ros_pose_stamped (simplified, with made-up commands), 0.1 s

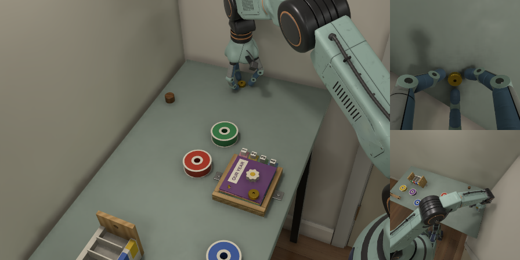R 259 -578 18, 0 0 -100, 98 -18 0, 36, tips 0 -26 147, 23 13 147, -22 13 147. Base. Camera 283 425 816, 9 -70 -70, -100 -5 -8
pose: {position: {x: 0.2593, y: -0.5783, z: 0.0176}, orientation: {x: 0.770, y: 0.639, z: -0.001, w: 0.000}}
gripper: {position: 0.0363}
thumb: {thumb_x: 0.0000, thumb_y: -0.0261, thumb_z: 0.1468}
index: {index_x: 0.0229, index_y: 0.0129, index_z: 0.1467}
middle: {middle_x: -0.0225, middle_y: 0.0132, middle_z: 0.1467}
base: {forward: 0.0000, left: 0.0000, turn_left: 0.000}

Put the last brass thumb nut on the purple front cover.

pose: {position: {x: 0.2595, y: -0.5787, z: 0.0141}, orientation: {x: 0.770, y: 0.638, z: -0.001, w: 0.001}}
gripper: {position: 0.0361}
thumb: {thumb_x: 0.0000, thumb_y: -0.0266, thumb_z: 0.1468}
index: {index_x: 0.0227, index_y: 0.0131, index_z: 0.1466}
middle: {middle_x: -0.0223, middle_y: 0.0132, middle_z: 0.1468}
